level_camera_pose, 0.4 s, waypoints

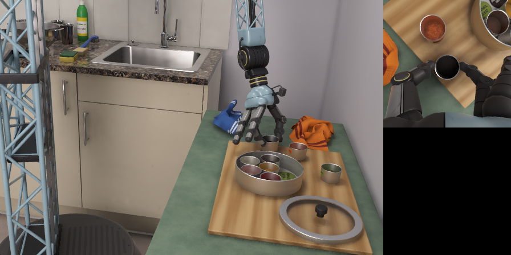R 293 587 1413, 24 88 -40, -80 -5 -60, 53, tips 0 -39 175, 30 124 157, 0 37 179, -30 124 157. Camera 642, 2 37 93, 100 -5 0
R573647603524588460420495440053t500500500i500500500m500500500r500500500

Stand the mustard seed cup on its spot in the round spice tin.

R573638601526588461422495438037t500507499m500494499
